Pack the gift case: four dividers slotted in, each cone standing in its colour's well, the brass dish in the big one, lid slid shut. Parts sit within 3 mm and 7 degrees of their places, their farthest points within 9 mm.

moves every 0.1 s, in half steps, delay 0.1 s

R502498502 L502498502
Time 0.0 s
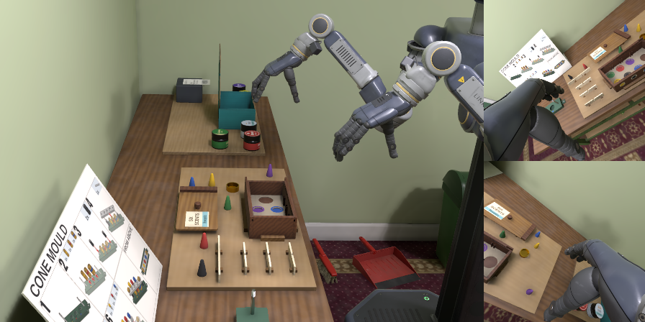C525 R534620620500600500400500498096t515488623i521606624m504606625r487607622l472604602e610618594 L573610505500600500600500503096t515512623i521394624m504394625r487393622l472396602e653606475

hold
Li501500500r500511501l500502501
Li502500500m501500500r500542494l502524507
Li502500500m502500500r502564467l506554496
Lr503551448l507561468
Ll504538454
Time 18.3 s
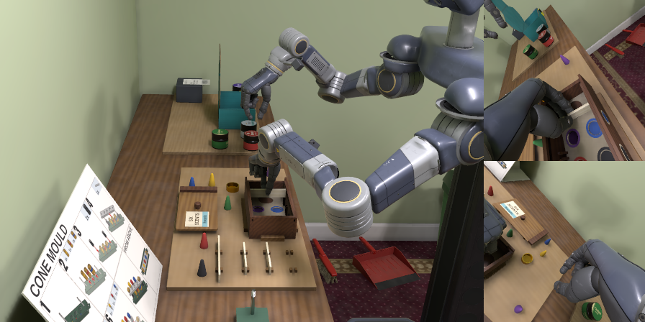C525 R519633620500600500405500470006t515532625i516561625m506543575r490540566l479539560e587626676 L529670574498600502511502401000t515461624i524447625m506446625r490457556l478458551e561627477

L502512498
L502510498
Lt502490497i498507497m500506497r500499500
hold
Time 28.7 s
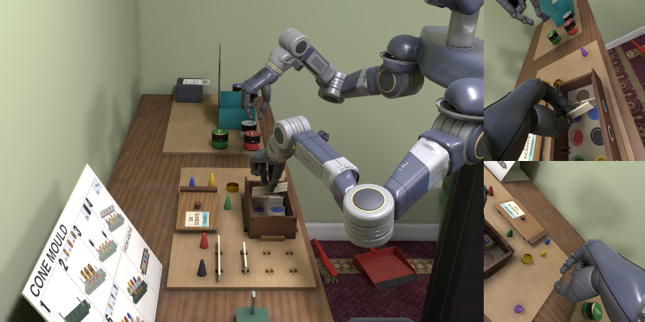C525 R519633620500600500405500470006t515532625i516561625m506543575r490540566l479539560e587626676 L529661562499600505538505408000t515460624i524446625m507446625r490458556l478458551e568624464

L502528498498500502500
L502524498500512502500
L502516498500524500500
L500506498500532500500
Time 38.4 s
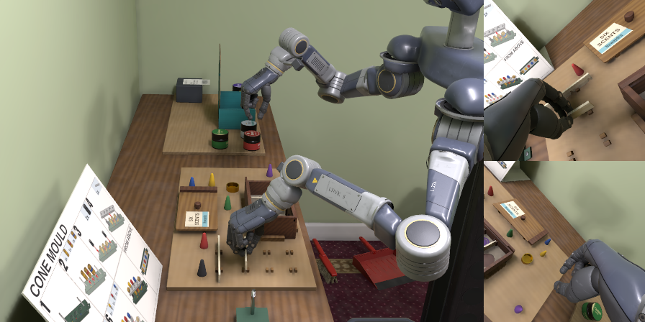C525 R519633620500600500405500470006t515532625i516561625m506543575r490540566l479539560e587626676 L513674509500600500600500501000t516461624i524447625m507447625r490460561l479461555e590631449

L509452518502534502500m499505497l500500498
L514456527502536500500r500499497l500500498
L516462535502536500500
L517468541502536502500m500505498l500499498
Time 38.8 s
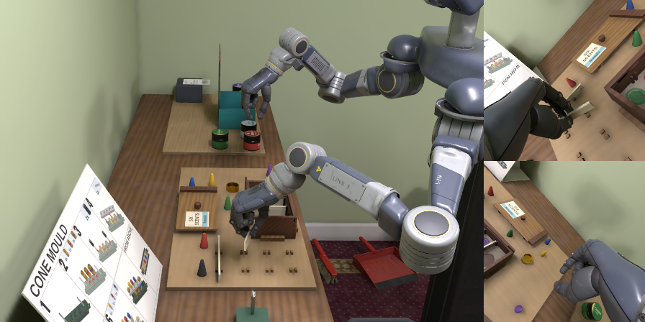C525 R519633620500600500405500470006t515532625i516561625m506543575r490540566l479539560e587626676 L515664514499600501597501476000t516462624i524448625m506447625r490459558l479460553e590624446

L521474544500536502500r499499498
L523480546500536500500e483482503
L522484548502536500500e481484507
L522486548502536500500r500498499l500499499
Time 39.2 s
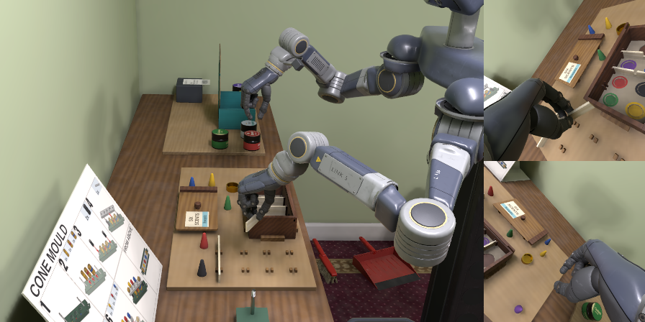C525 R519633620500600500405500470006t515532625i516561625m506543575r490540566l479539560e587626676 L519659524498600501587502450000t516462624i524448625m506447625r490458556l479459551e587621446

L522488550502536502500
L522492550502536502500
L524494551502536500500
L524496551502536500500
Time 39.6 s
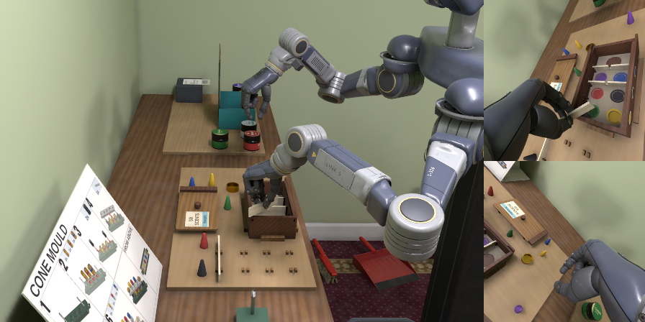C525 R519633620500600500405500470006t515532625i516561625m506543575r490540566l479539560e587626676 L524657535498600503570504428000t516462624i524448625m506447625r490457556l478458550e583620448

L524498551502536500500e472498520
L522500548502536502500
L518508539500532502500
L515514531500526500500
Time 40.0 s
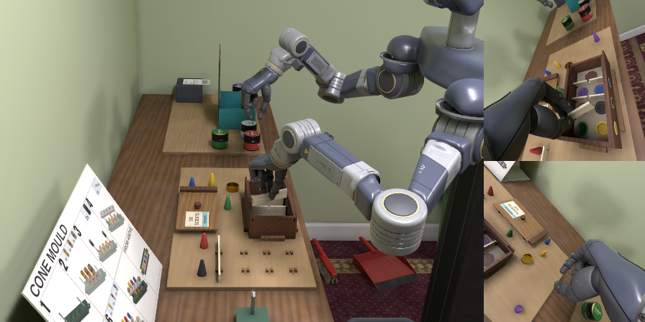C525 R519633620500600500405500470006t515532625i516561625m506543575r490540566l479539560e587626676 L528657546497600504548505412000t516462624i524448625m506447625r490457556l478458550e578620452

L510518516502516500500
L505516505502508500500
L504510501
hold
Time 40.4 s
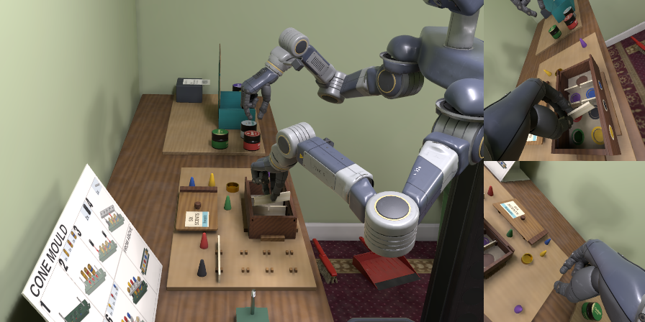C525 R519633620500600500405500470006t515532625i516561625m506543575r490540566l479539560e587626676 L530661549498600505538505408000t516462624i524448625m506447625r490457556l478458550e576623455

hold
hold
L500512498502498502500
L500526498502496502500
L502528500502502500500
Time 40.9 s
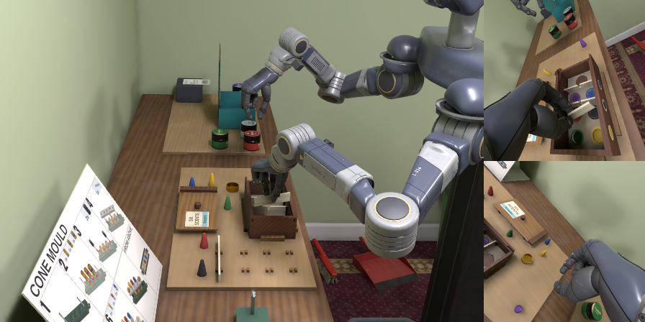C525 R519633620500600500405500470006t515532625i516561625m506543575r490540566l479539560e587626676 L530662549497600505539506408000t516462624i524448625m506447625r490457556l478458550e576624455

L500522500502512500500e502508502
L500514498500524500500
L502506498500532500500
L502504500500536500500
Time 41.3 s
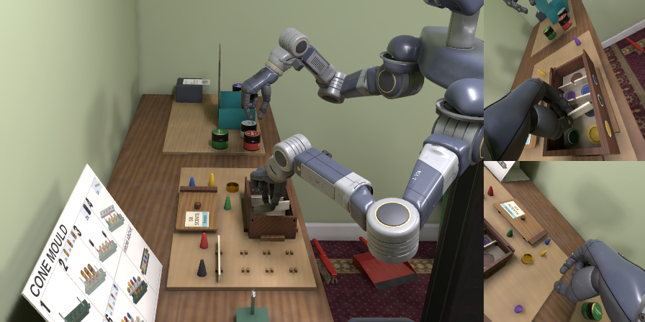C525 R519633620500600500405500470006t515532625i516561625m506543575r490540566l479539560e587626676 L529667549498600506530506405000t516462624i524448625m506447625r490457556l478458550e577626456

L502504500500534500500
L502506500500522500500
L502510500
Lt501491498m499506497
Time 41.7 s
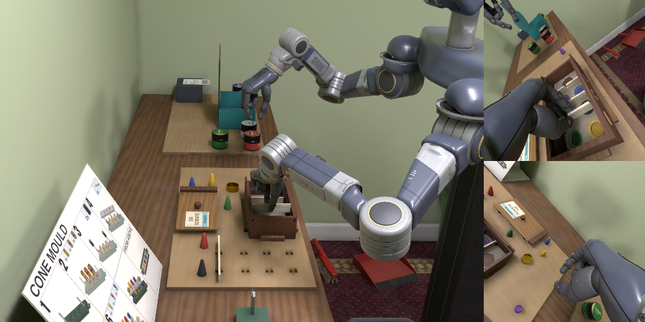C525 R519633620500600500405500470006t515532625i516561625m506543575r490540566l479539560e587626676 L529668549499600507508507401000t516462624i524448625m506447625r490457556l478458550e575627458

L502504498
hold
hold
L502506498502500500500
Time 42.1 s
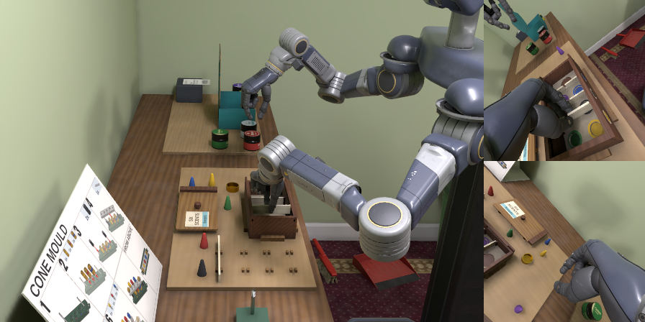C525 R519633620500600500405500470006t515532625i516561625m506543575r490540566l479539560e587626676 L529668549499600507508507401000t515462624i524448625m506447625r490457556l478458550e575628459

L502510498504500503500
L502512498
L502512498
L502512498e500500500
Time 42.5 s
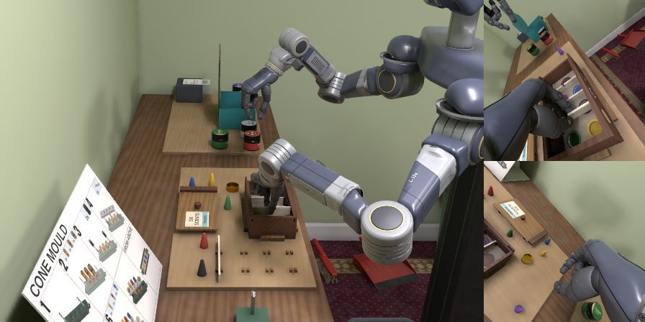C525 R519633620500600500405500470006t515532625i516561625m506543575r490540566l479539560e587626676 L530670549498600508507509401000t515462624i524448625m506447625r490457556l478458550e576629458

L502514498
hold
hold
hold
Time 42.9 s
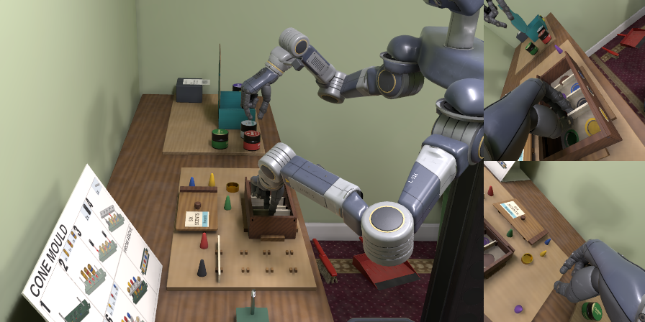C525 R519633620500600500405500470006t515532625i516561625m506543575r490540566l479539560e587626676 L530672549498600508507509401000t515462624i524448625m506447625r490457556l478458550e576630458

L502510498t502486495i498508497m500508496l500500501
L502518498t502484494i497508496m500508495
L502522498t502483493i497509496m499510495
L502522498t502483494
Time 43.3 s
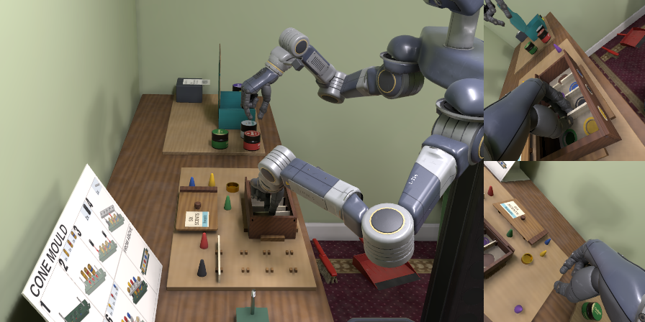C525 R519633620500600500405500470006t515532625i516561625m506543575r490540566l479539560e587626676 L530674549498600508507509401000t516461624i523448625m507447625r490457556l478458551e577631458

L502518498
L500514498
hold
hold
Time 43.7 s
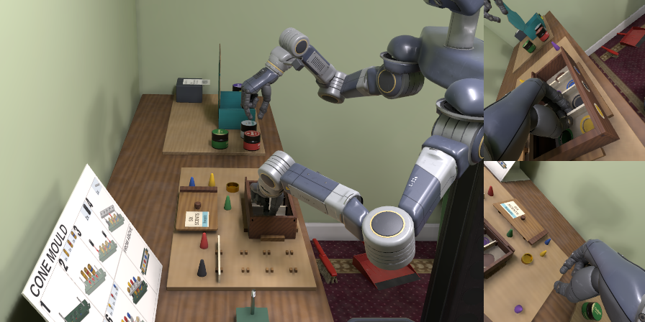C525 R520633620500600500405500470006t515532625i516561625m506543575r490540566l479539560e587626676 L530677549498600509507509401000t515461624i523448625m505447625r490457556l478458551e577632459

hold
Lt501492497i499505498m500505497
Lt499500500i500500501m500501500
Lt500502500i500498500m500498500
Lt500503500i500497500m500497500
Lt500503500i500493501m500496500
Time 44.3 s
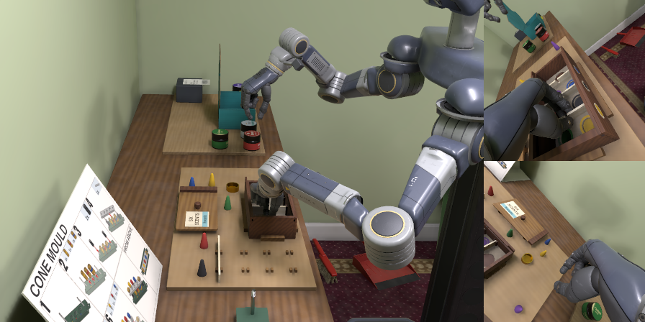C525 R519633620500600500405500470006t515532625i516561625m506543575r490540566l479539560e587626676 L530677549498600508507509401001t515463624i523446626m505446625r490457556l478458551e577633459

Lt500505500i500493500m500494500r500501502l500501501
Lm500494500r500502505l501502505
Lr500501504l500501503
Lm501498500r500502506l501502504
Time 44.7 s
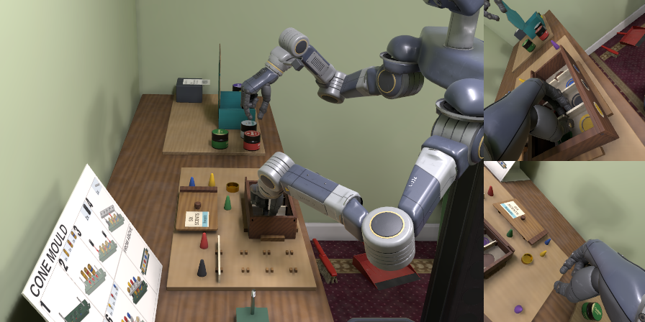C525 R519633620500600500405500470006t515532625i516561625m506543575r490540566l479539560e587626676 L529677549498600508508508401012t515467624i523440626m505440625r490458558l478459553e577633459

Lr500501505l501502503
L502490500
L502474500500496500500r500500502
L502460498500488500500r500500502l500500501e495476491
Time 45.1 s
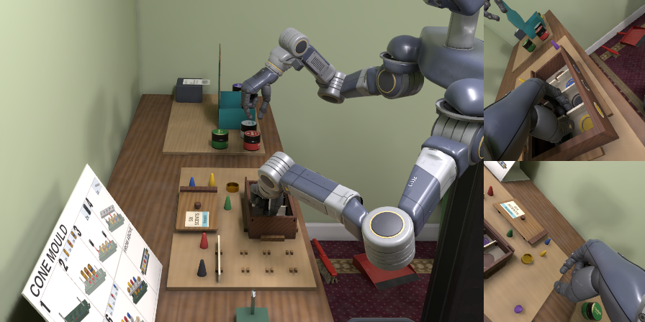C525 R519633620500600500405500470006t515532625i516561625m506543575r490540566l479539560e587626676 L529677549498600508508508401015t515468624i523439625m506438625r490459564l479462557e577632459

L499454494500476498500e498470486
L494454487498468498500l500499501
L489456482498464498500
L482464475498464498500l500499501
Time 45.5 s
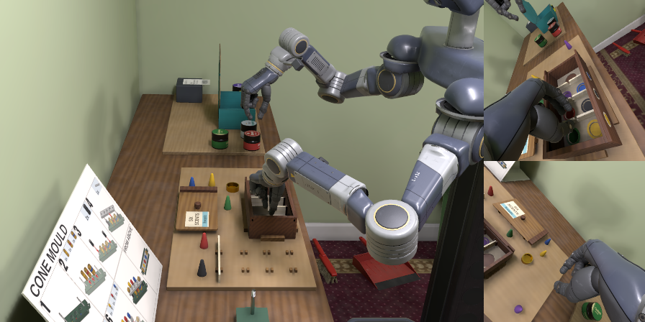C525 R519633620500600500405500470006t515532625i516561625m506543575r490540566l479539560e587626676 L529668548498600507523508403015t515468624i523439625m506438625r490459566l479462558e577627456

L477474466500464500500
L474482461500464500500
L472490461498464498500e511482484
L470498459498462498500
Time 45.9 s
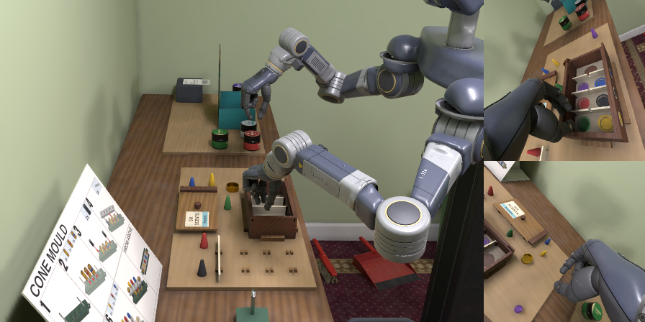C525 R519633620500600500405500470006t515532625i516561625m506543575r490540566l479539560e587626676 L524662541497600506549507413015t515468624i523439625m506438625r490459566l478461559e580623452

L470502459498462500500
L472506461498464500500
L472508461498464498500
L472512459498464498500
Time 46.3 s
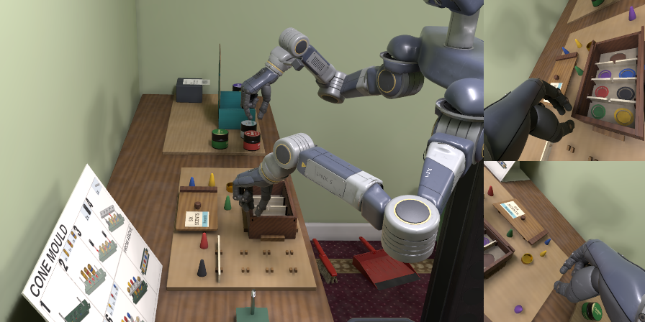C525 R519633620500600500405500470006t515532625i516561625m506543575r490540566l479539560e587626676 L517662532497600504571505430015t515468624i523439625m506438625r490459566l478461559e583621449

L472512459498464500500e502498498
L472512461498464500500e500498500
L472512461498464500500e497502504
L472514461498464500500e495506505
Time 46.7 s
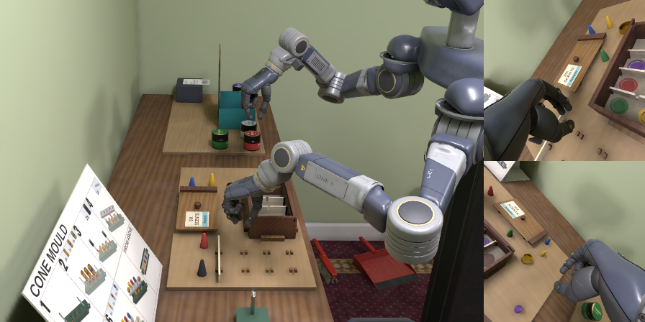C525 R519633620500600500405500470006t515532625i516561625m506543575r490540566l479539560e587626676 L510665523498600503588503452015t515468624i523439625m506438625r490459566l478461559e584621449

L472512461498462498500e493506507
L472512461498462498500e490506509
L472514461498464500500e490506509
L473514465498466500500e488506510
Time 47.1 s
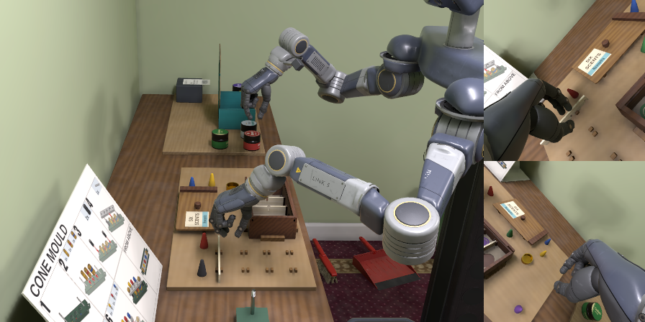C525 R519633620500600500405500470006t515532625i516561625m506543575r490540566l479539560e587626676 L504668515499600501598501479015t515468624i523439625m506438625r490459566l478461559e583622450

L477514468498468500500
L484516475498476500500
L492516487500486500500
L497512493500494500500
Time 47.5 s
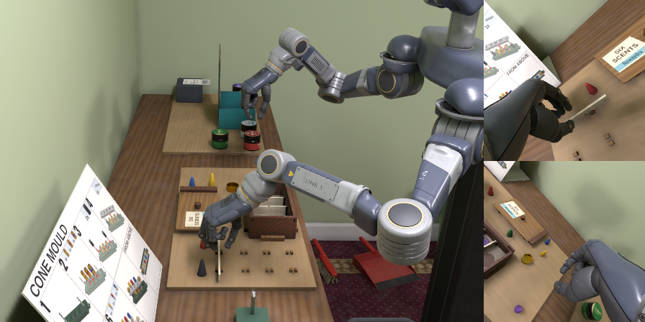C525 R519633620500600500405500470006t515532625i516561625m506543575r490540566l479539560e587626676 L498671508500600500600500501015t515468624i523439625m506438625r490459566l478461559e581624452

L500506498
hold
hold
hold
L502508500
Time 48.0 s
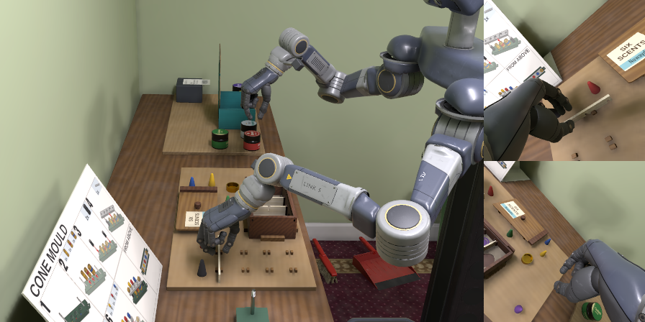C525 R519633620500600500405500470006t515532625i516561625m506543575r490540566l479539560e587626676 L498673507500600500600500504015t515468624i523439625m506438625r490459566l478461559e581625452

L502518502
L502522502
L502518500
L502512498
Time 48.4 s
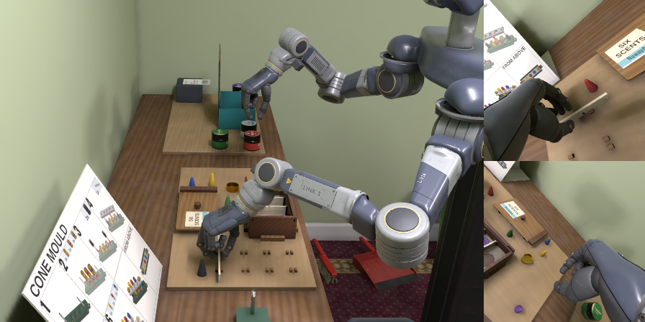C525 R519633620500600500405500470006t515532625i516561625m506543575r490540566l479539560e587626676 L498677507500600500600500504015t515468624i523439625m506438625r490459566l478461559e581627453

L502506498
L502502500
L502500500
hold
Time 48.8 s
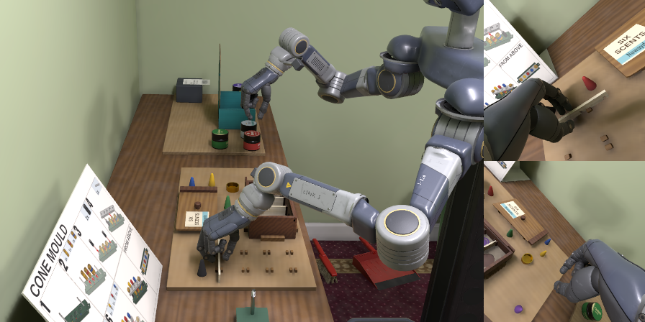C525 R519633620500600500405500470006t515532625i516561625m506543575r490540566l479539560e587626676 L498679507500600500600500504015t515468624i523439625m506438625r490459566l478461559e581628453

hold
Lt500495500i500505500m500504500
hold
Li500506500m500505500
Lt500496500i500506500m500505500
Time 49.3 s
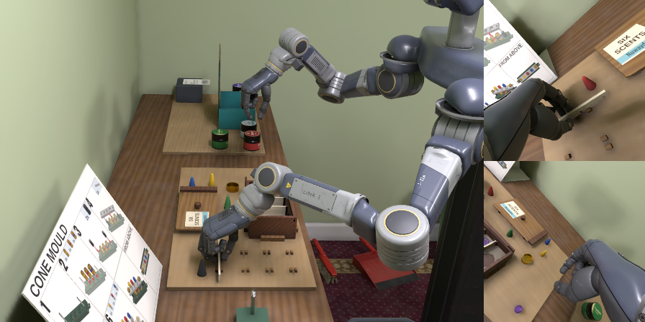C525 R519633620500600500405500470006t515532625i516561625m506543575r490540566l479539560e587626676 L498679507500600500600500504007t515464624i523443626m506442625r490459566l478461559e581628453

Lt500496500i500506500m500505500
Lt500496500m500505500
Lt500499500i500503499m500501500
Lt500494498i499504498m500501499r500500499l501500499
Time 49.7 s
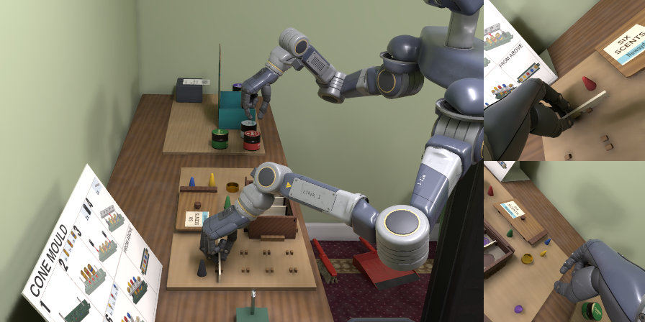C525 R519633620500600500405500470006t515532625i516561625m506543575r490540566l479539560e587626676 L498678507500600500600500504001t515463625i524447626m507446626r490459566l478461559e581628453

Lt501490496i498506497m499503497r500500497l501500497
Lt501488495i498507497m499504497
L502490500t501489496r500500497
L502474500r500500497l501500498e492482497
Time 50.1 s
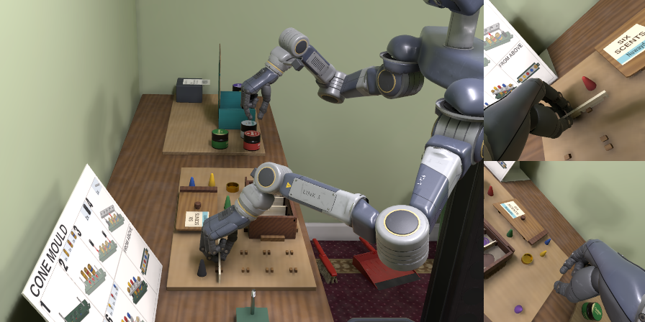C525 R519633620500600500405500470006t515532625i516561625m506543575r490540566l479539560e587626676 L498679507500600500600500504000t515461624i524447626m506446624r490460564l479461557e581628453

L509462510i498508498m500504499l501499498e488476498
L517456521r500500497l500500498
L528456541r500500497l500500498
L540456562500500502500
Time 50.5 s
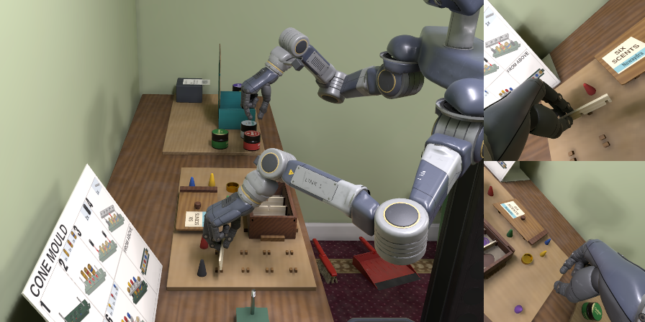C525 R519633620500600500405500470006t515532625i516561625m506543575r490540566l479539560e587626676 L500670510500600500600500504000t515462624i523448626m506446625r490460560l479460554e580624453

L548456575t502489496i499506497r500499497l500499498e468486521
L553460582500500502500e461484528
L557466585500500502500e457490539
L557470585500500502500r499499499l500499499e454490547
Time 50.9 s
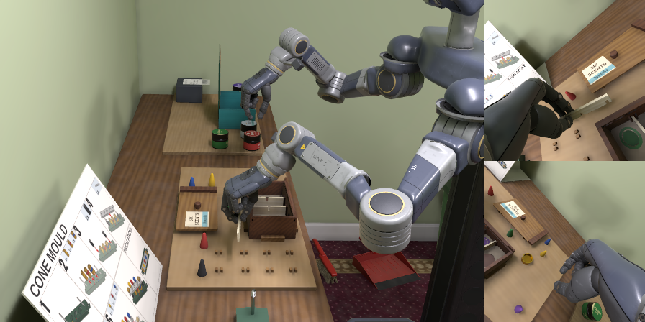C525 R519633620500600500405500470006t515532625i516561625m506543575r490540566l479539560e587626676 L510662527498600500600502504000t515461624i524448626m506446625r490459557l479459552e574622457

L556474587500500502500e450490556
L556480589e448494566
L555492584500500502500t502489497m500505497r500499499e453500571
L550508575e462504567
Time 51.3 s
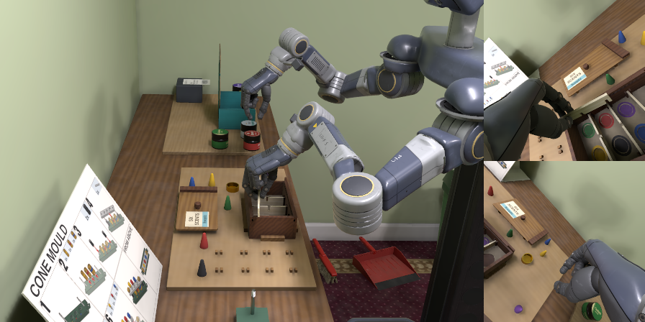C525 R519633620500600500405500470006t515532625i516561625m506543575r490540566l479539560e587626676 L522657546496600499600504504000t515461624i524448626m506446625r490458557l478459551e563620469

L537522555
L523532530
L512532512
L504524503
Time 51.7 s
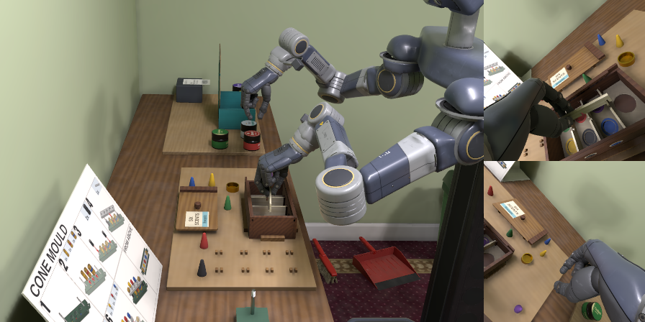C525 R519633620500600500405500470006t515532625i516561625m506543575r490540566l479539560e587626676 L529662557496600499600504504000t515461624i524448626m507446625r490458556l478459551e558622480

L502516498
L502506498500500502500
hold
hold
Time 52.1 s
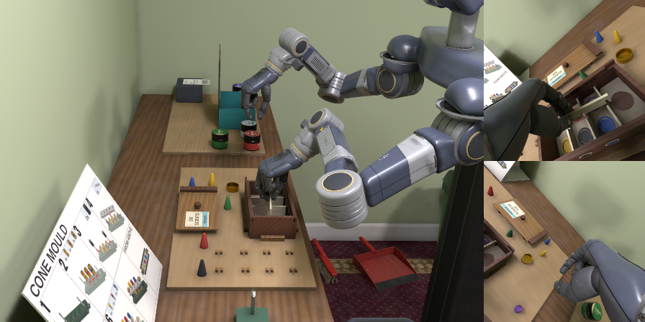C525 R519633620500600500405500470006t515532625i516561625m506543575r490540566l479539560e587626676 L529665557495600499600505504000t515461624i524448626m507446625r490458556l478459551e558624480

hold
L503508496501490504500
L503516492501482506500
L503518492499486504500
L503514494
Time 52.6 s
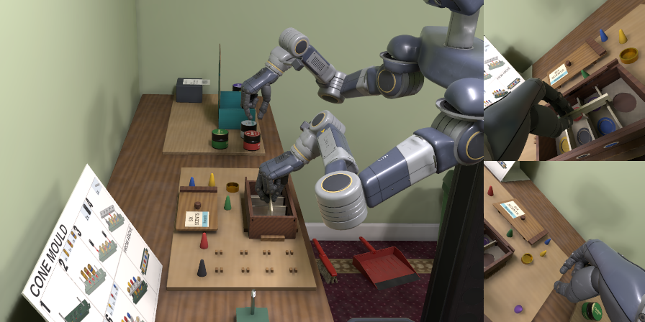C525 R519633620500600500405500470006t515532625i516561625m506543575r490540566l479539560e587626676 L529667556493600499599507511000t515461624i524448626m507446625r490458556l478459551e559626482

L503510494
L501508496
hold
L502500498
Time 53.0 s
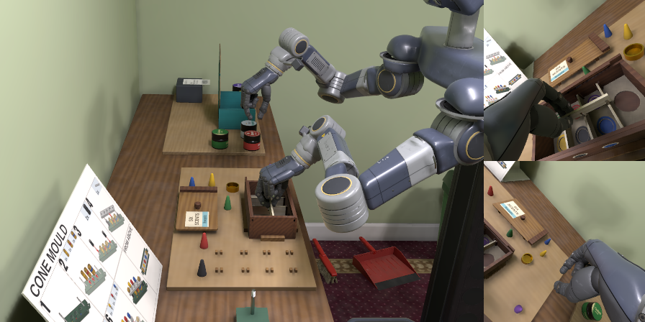C525 R519633620500600500405500470006t515532625i516561625m506543575r490540566l479539560e587626676 L529669556492600498599508513000t515461624i524448626m507446625r490458556l478459551e559627482

hold
hold
L503502496
L503504496e500498498
L502506498e498496498
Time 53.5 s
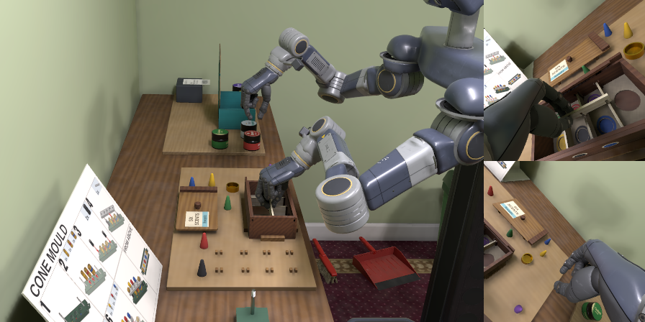C525 R519633620500600500405500470006t515532625i516561625m506543575r490540566l479539560e587626676 L530670555492600498599508513000t515461624i524448626m507446625r490458556l478459551e559628482

L500508498
L502510498
L502510498t503489496
L502508498
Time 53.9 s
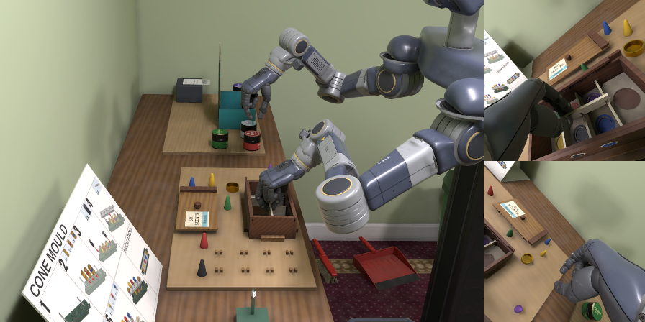C525 R519633620500600500405500470006t515532625i516561625m506543575r490540566l479539560e587626676 L530672555492600498599508513000t515461624i524448626m507446625r490458556l478459551e559628481

hold
hold
hold
hold
hold
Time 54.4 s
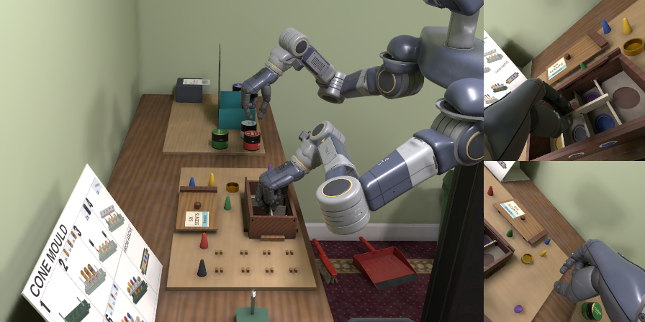C525 R519633620500600500405500470006t515532625i516561625m506543575r490540566l479539560e587626676 L530673555492600498599508513000t515461624i524448626m507446625r490458556l478459551e560628481

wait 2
L501502496t503483494i497509497m499508497
L501504496t503482493i497510496m499508496
L502508498
L502510498t503482493m499508496
L502514498
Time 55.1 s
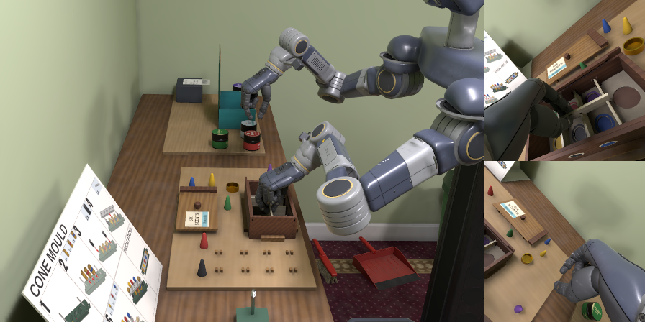C525 R519633620500600500405500470006t515532625i516561625m506543575r490540566l479539560e587626676 L529674555492600498599508513000t515461624i523448626m506446625r490458556l478459551e560629481

L501514496
L501514496
L503512496
L502506498
